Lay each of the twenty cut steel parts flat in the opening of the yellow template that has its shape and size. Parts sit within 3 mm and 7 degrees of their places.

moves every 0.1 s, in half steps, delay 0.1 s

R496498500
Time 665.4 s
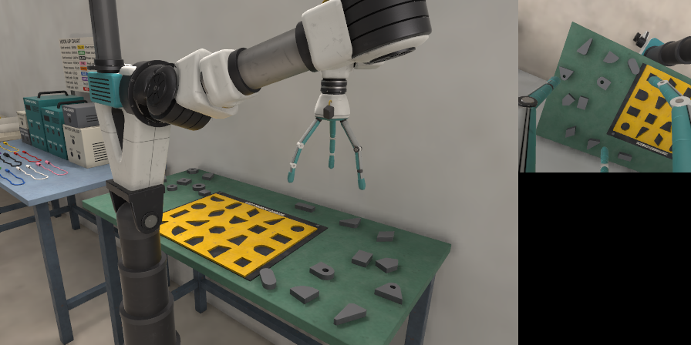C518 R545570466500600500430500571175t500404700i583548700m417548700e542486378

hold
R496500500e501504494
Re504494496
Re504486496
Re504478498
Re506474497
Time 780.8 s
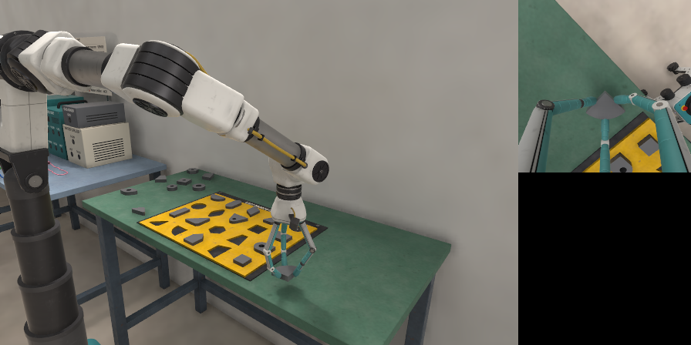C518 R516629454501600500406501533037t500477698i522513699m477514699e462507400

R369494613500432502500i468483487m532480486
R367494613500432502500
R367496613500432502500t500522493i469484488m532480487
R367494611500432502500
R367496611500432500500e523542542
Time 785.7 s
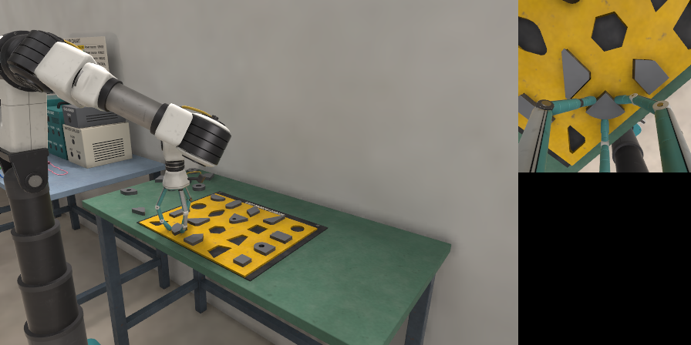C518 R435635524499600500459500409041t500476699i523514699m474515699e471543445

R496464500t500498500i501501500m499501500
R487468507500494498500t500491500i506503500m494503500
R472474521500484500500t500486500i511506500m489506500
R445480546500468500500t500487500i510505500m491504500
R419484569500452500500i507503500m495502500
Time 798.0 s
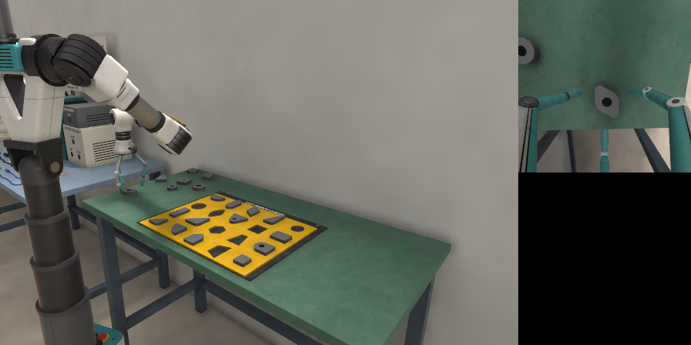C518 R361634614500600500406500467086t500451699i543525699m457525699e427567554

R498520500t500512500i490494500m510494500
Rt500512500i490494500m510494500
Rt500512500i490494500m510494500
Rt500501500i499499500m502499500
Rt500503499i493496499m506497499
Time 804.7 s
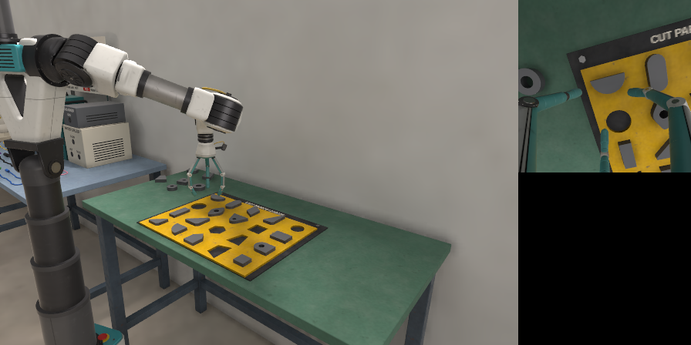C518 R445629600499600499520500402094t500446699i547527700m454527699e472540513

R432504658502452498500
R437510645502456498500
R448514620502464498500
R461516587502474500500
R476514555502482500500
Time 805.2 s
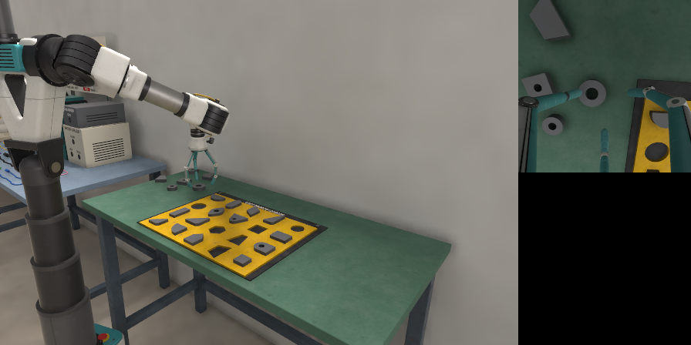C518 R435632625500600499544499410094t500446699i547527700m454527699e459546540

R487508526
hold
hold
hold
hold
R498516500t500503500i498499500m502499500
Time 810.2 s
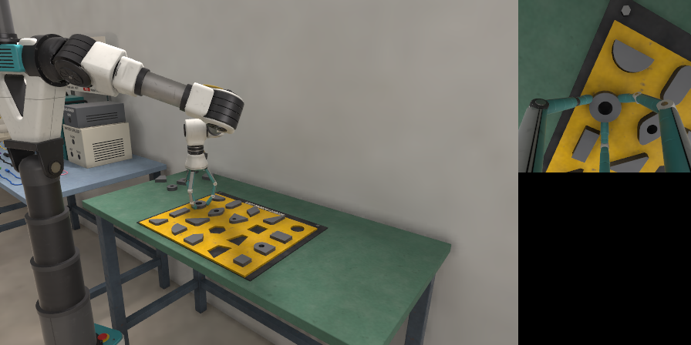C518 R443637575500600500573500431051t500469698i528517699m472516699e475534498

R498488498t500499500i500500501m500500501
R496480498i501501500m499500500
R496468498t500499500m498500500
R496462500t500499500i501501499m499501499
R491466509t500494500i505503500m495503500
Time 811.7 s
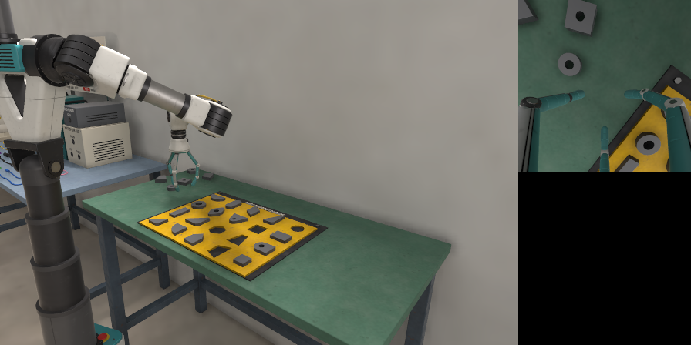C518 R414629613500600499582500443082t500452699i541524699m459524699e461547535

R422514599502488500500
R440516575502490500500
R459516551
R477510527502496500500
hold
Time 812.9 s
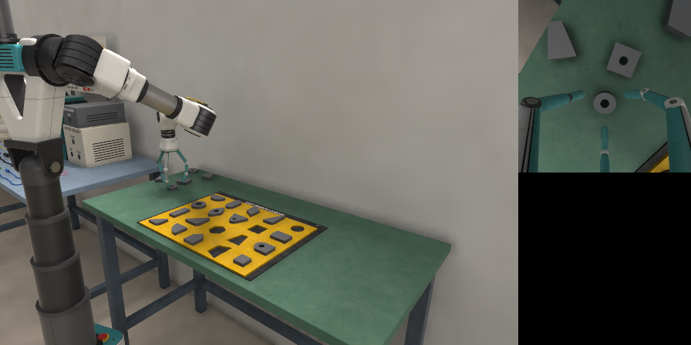C518 R404634626500600500585500448076t500456699i538522699m462522699e449551550

Rt500512500i490494500m510494500
Rt500512500i491494500m510494500
Rt500505500i496497500m504497500
Rt500509498i489494498m511493498
R498496500t500520493i475486491m526485491
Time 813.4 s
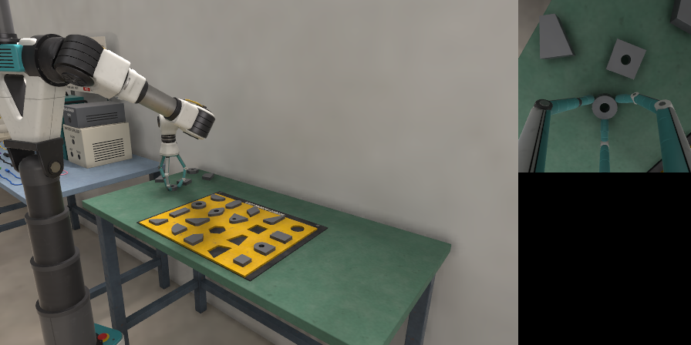C518 R404638626500600500585500448044t500472699i525514699m475514699e448552550

R498484500t500533487i460477481m541477481
R500470498t500534487i458476480m542476479
R507458491t500531488i459475480m542475479
R522454480500502500500t500530489i458474480m542474479
R548456461
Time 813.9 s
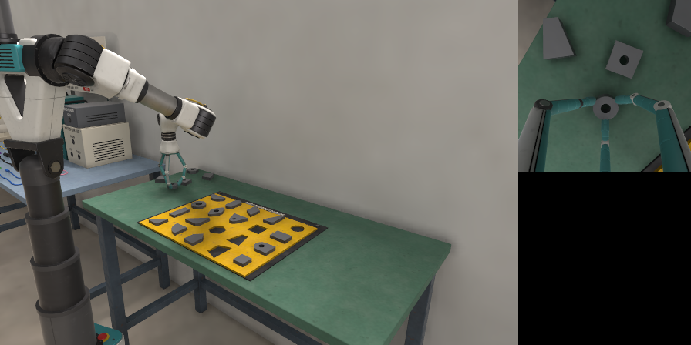C518 R405634626500600500585500448039t500476697i523514698m478514699e451550548

R572464442500504500500
R596476423500504500500
R613486410498506500500
R622492402498506500500
R626496402498506500500
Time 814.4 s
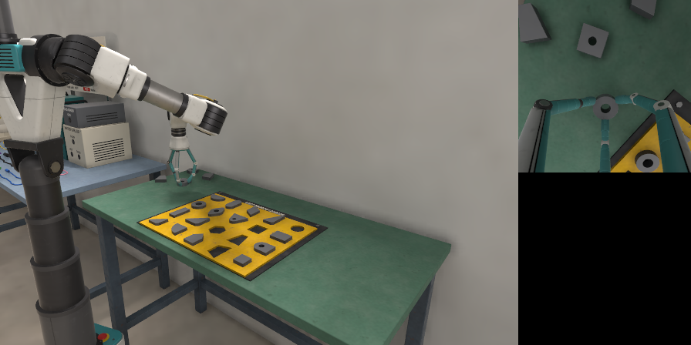C518 R423629612500600500584500445039t500476697i523514698m478514699e465544531

R626496400500506500500
R626496400500506500500
R626494400500506500500
R628496400500506498500
R628496400498506498500
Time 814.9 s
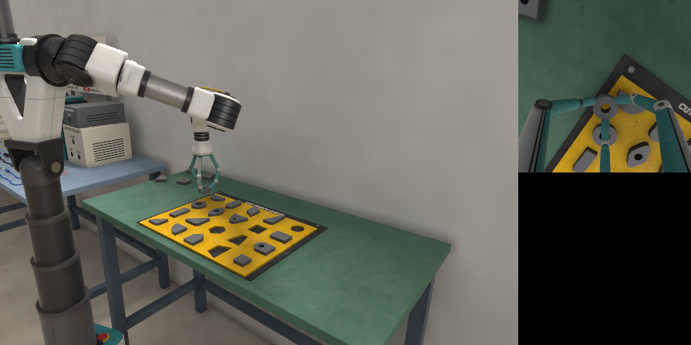C518 R450629592499600500581501442039t500476697i523514698m478514699e475534506

R628496400498506500500
R626496400500506500500
R626496400500508500500
R628494400
R628494400500506498500
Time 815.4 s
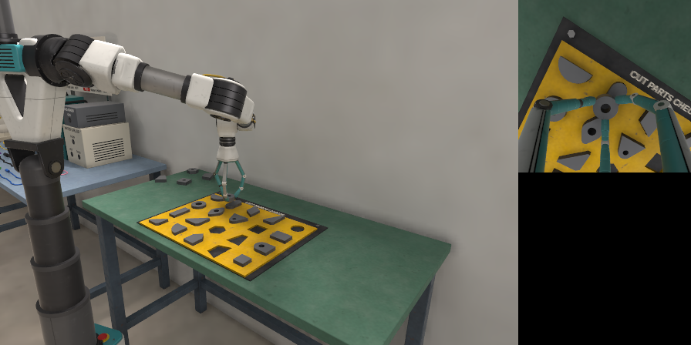C518 R477629572499600500579500438039t500476697i523514698m478514699e478523487

R628494400500506498500
R628494400500506498500
R628496400500508498500t500529490i457475479m542474479
R628496400
R628496400500506498500
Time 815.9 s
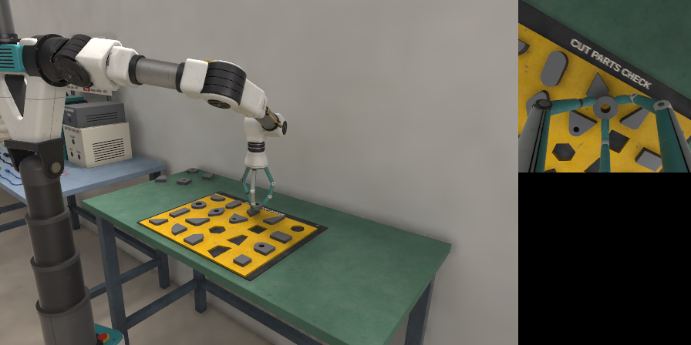C518 R507629550500600500575500434039t500476697i523514698m477514699e478513476

R626494402500506498500
R617498407500506498500
R602502419502506498500
R578510437
R554516456
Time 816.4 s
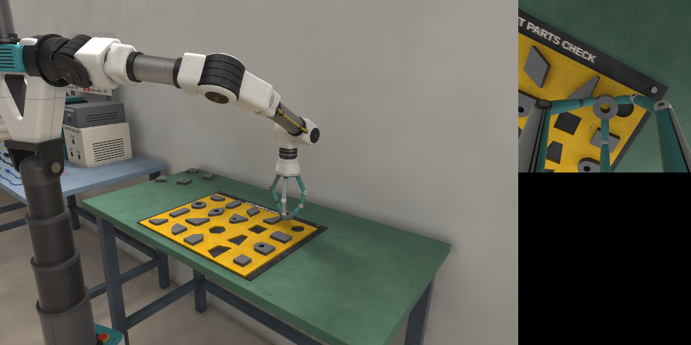C518 R531630532500600500573500431039t500476697i523514698m477514699e477512474

R527522475
R509522489
R500516496
hold
hold
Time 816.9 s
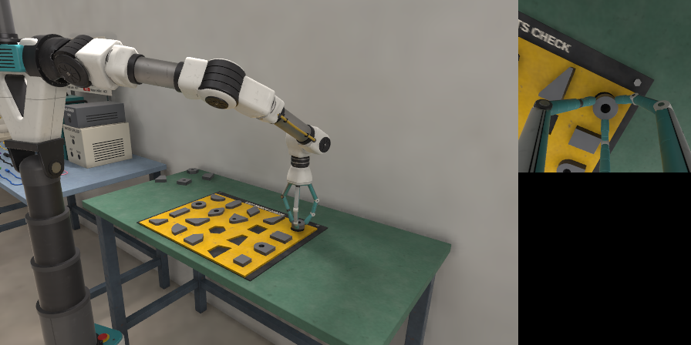C518 R535634529500600500573500431039t500476697i523514698m477514699e477515475

hold
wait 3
R494496501
R494500503
R494504501t500528491i458475479m542474478
R494506501
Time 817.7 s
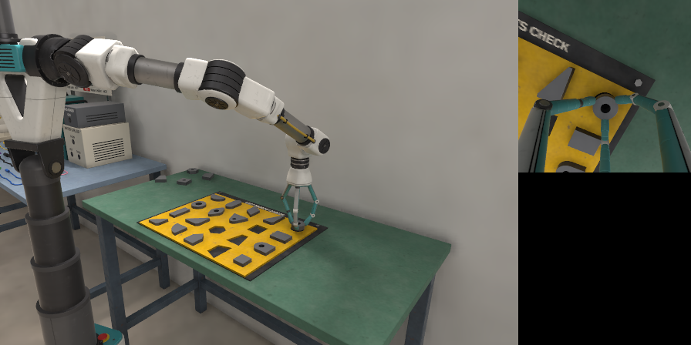C518 R535635529501600500573500431039t500476697i523514698m477514699e477516475

R496508498
R496510498
R496508498
R496504500500500500500
Rt500530490i457476479
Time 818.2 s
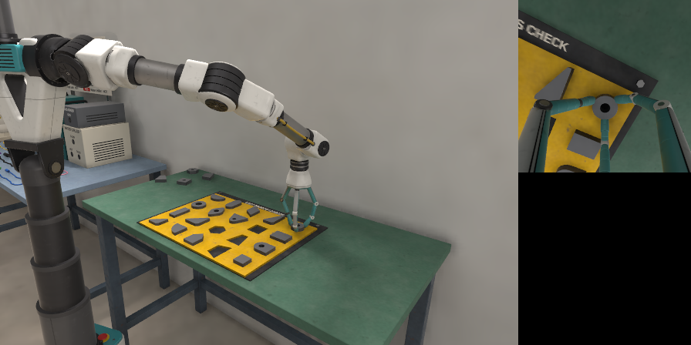C518 R534637529501600500572500431039t500475698i523513698m478513698e477517476

R498496498
hold
R496496498
hold
hold
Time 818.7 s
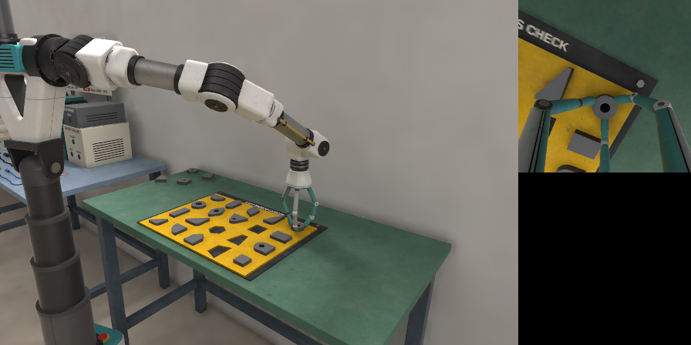C518 R534637529500600500572500431039t500475698i523513698m478513698e477517476

hold
R496496500t500522494i468483487m530481487
R496494500t500506499i490495498m509494498
R496488500t500499500i501500500m499500500
R496478500t500499500i501501500m499501500
R498468500t500499500i501501500m499501500
R496460500t500498500i501501500m499501500
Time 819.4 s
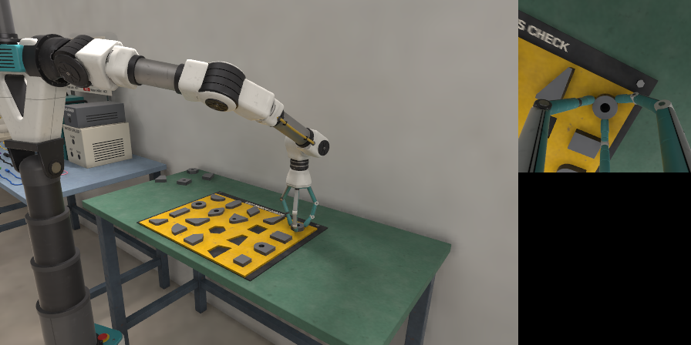C518 R534635529500600500572500431043t500473698i525514699m476515698e477515475

R487464507500500502500t500493500i505503500m495503500
R476470519t500487501i511506501m489506501
R452478543500496502500t500483501i515508501m485508501
R431484566500494500500t500482501i516509501m484509501
R409488588500492500500t500482500i516509500m484509500
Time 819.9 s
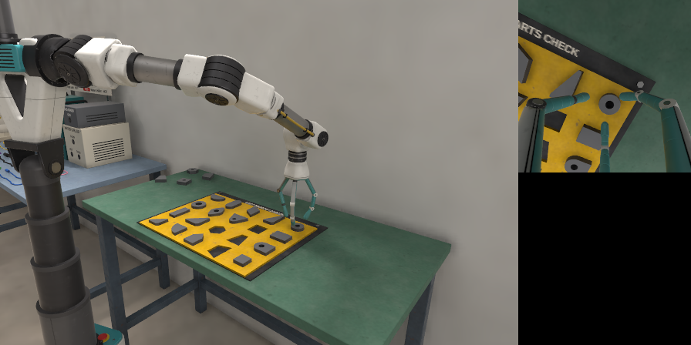C518 R530629534500600500573500432075t500456699i538522700m463522700e478512474

R394492604500490500500t500483500i515509500m484509500
R385494613500490502500t500483500i515509500m484509500
R384496615500488502500t500486500i512508500m487507500
R382496615500490500500
R382496615502490500500
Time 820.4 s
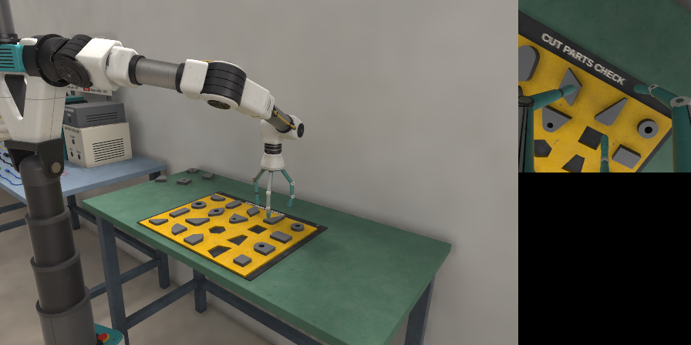C518 R508629555499600500578501437129t500429700i561535700m439535700e478518481

R382496615502490500500
R382496615500488500500
R382496615500488500500
R382496615500488502500
R382496615500490502500e484548596
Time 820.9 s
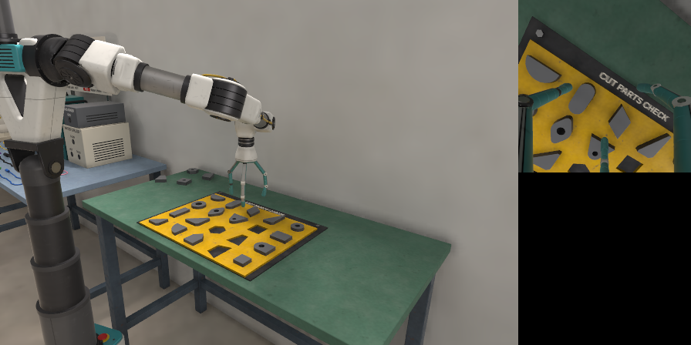C518 R482629582499600501583501444132t500427700i562537700m437536700e477529496

R382496615500490500500
R382496615500490500500
R382496615502488500500
R384496615502488500500
R383496613502490500500
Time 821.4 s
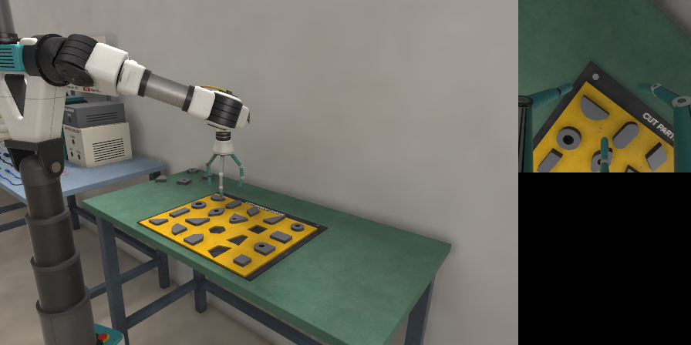C518 R458629606498600501587502451132t500427700i562537700m437536700e471539519

R382496615500490500500
R382498615500490500500
R381502613500488500500
R383504613502488500500
R390510604502490500500
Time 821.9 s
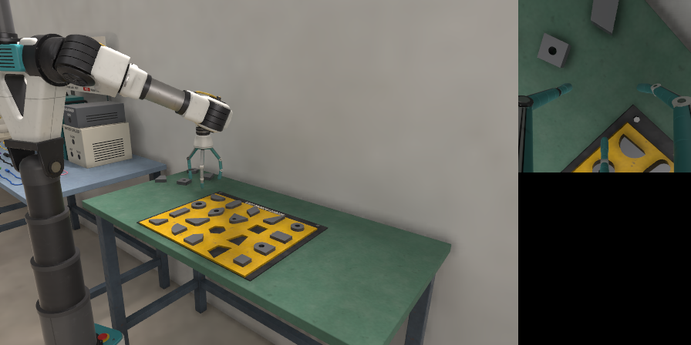C518 R436629627498600500590502457132t500427700i562537700m437536700e457544544

R403516593502492500500
R425518570502494500500
R449518548
R471510525
R487504509502498500500
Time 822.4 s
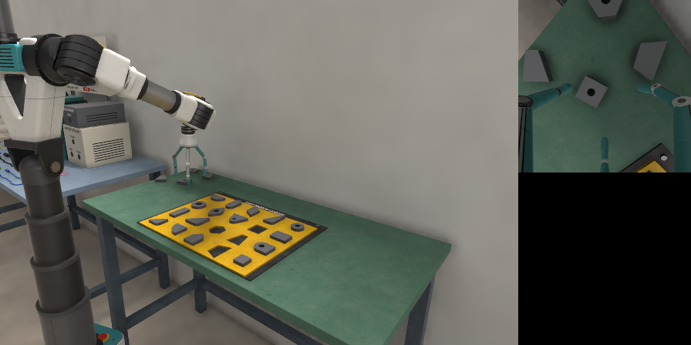C518 R419633644497600500592503461132t500427700i562537700m437536700e445546558

hold
hold
hold
hold
R498518498500498500500t500503500i499499500m502499500
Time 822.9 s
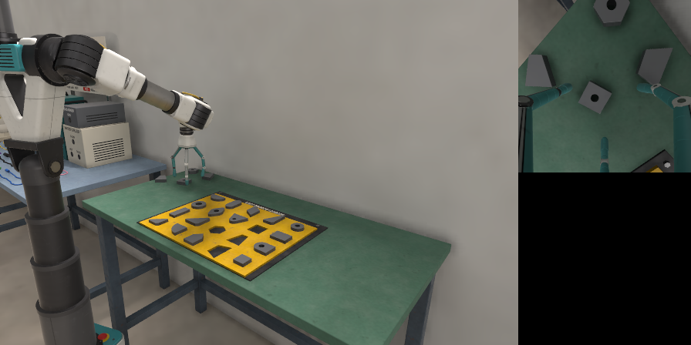C518 R419633644497600501593503462132t500427700i562537700m437536700e444546559

R498536500500496500500t500508500i494496500m507496500
R498534498t500512500i491494500m510494500
R498518500t500512500i490494500m510494500
Rt500512500i490494500m510494500
Rt500512500i490494500m510494500
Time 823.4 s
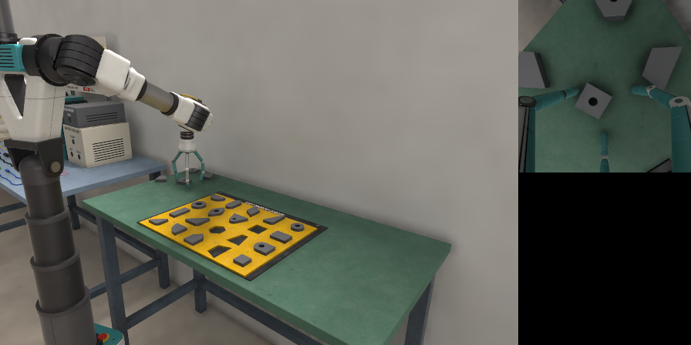C518 R419638645497600501593503464103t500443700i551529700m450529700e443548559

Rt500512500i490494500m510494500
R498498498t500499500i490494500m510494500
Rt500496500i490494500m510494500
Rt500495500i489494500m511494500
Ri489494500m511494500
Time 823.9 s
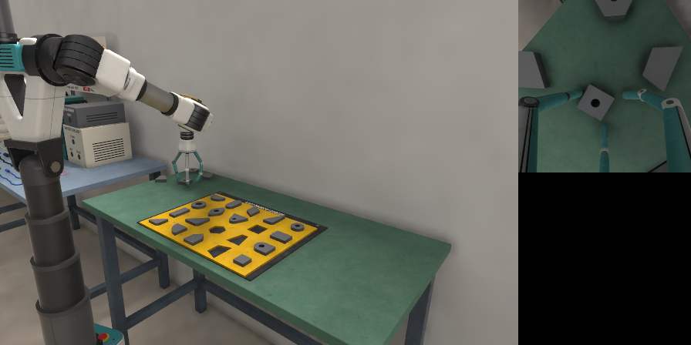C518 R419639644497600501593503464076t500446700i535520700m466519700e443548559

Ri489494500m511494500
Rt500501500i495497500m505497500
Rt500508499i494496498m506497498
Rt500502500i498499500m502499500
Rt500505500i496498500m503498500
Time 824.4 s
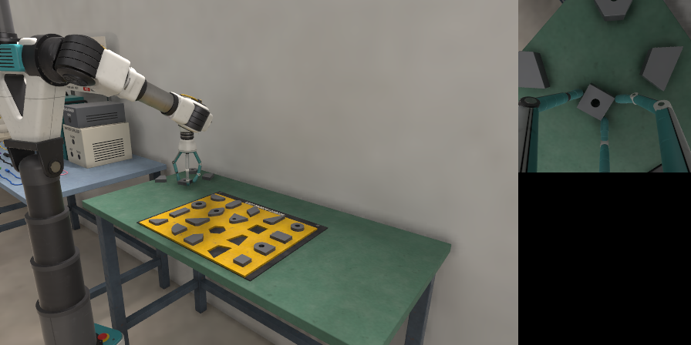C518 R419639644497600501593503464055t500451699i523513699m477513699e443548559

Rt500505500i496498499m504498499
R498494498t500515498i485492495m514492495
R498482498t500522497i478487492m523487492
R500468498t500523496i480486492m520486492
R505454489t500526496i484485494m516485494
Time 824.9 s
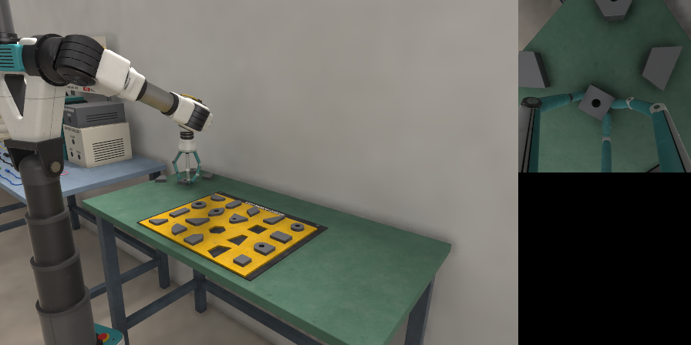C518 R419637644497600501593503464036t500454699i508511696m492511696e443547559

R513450474500502500500i491485495m509484495
R533452448500504500500t500525496i493484496m507484496
R550460422500506500500i494483496m506483496
R569474396500508500500
R582484379500508500500i495482495m505482495
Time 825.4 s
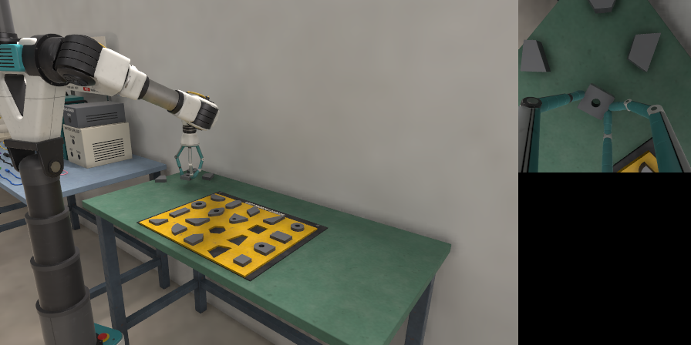C518 R427629634498600501592503461035t500454699i507511696m493510696e455544548

R587492370500510500500
R588494368500510500500i495481495m504481495
R588496366498510500500
R588496366498510500500i488487493m512487493
R588496366498510502500
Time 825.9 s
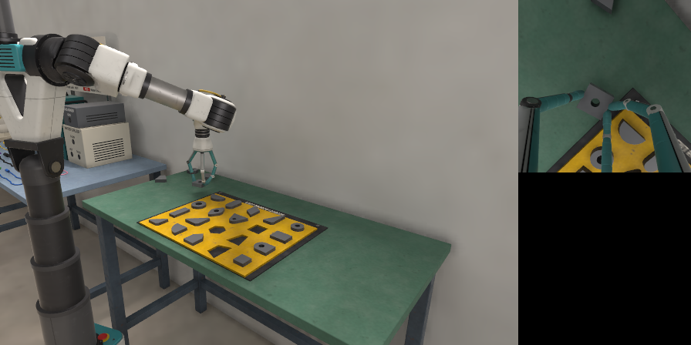C518 R446629607498600502589502455034t500453699i507510696m493510696e470540521

R588494366498510502500
R590494366500510500500
R590494366500510500500
R590496366500510500500i491485494m510485494
R588494366498510500500
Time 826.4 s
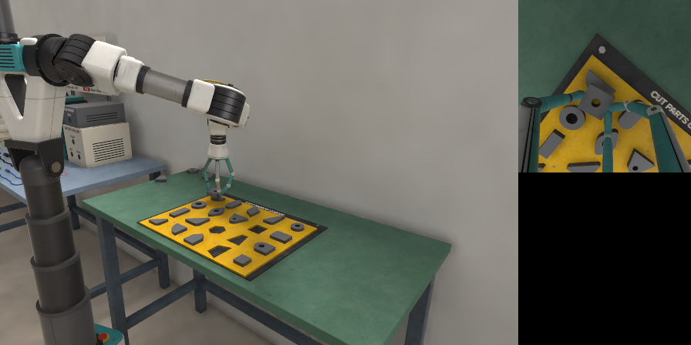C518 R465629579498600502586503448034t500454699i505511696m495511695e477528494

R588494368498510500500
R588494368498510500500
R590494366500510500500
R590494366500510500500
R590494366500510500500
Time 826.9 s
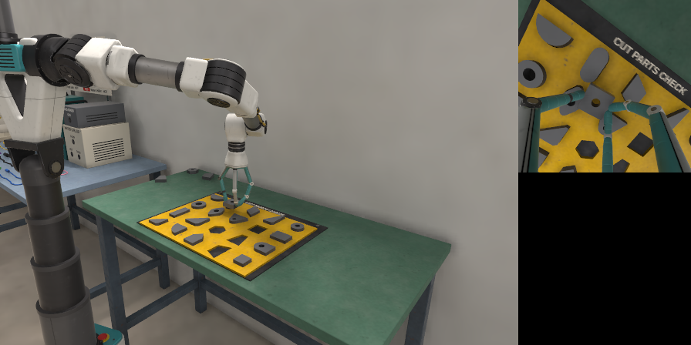C518 R486629549498600501581503442034t500454699i506511696m495511695e478511474

R588496368500510500500m509484495
R583498376500510500500
R575502391
R555510416500506498500i492484495m509484494
R538518442
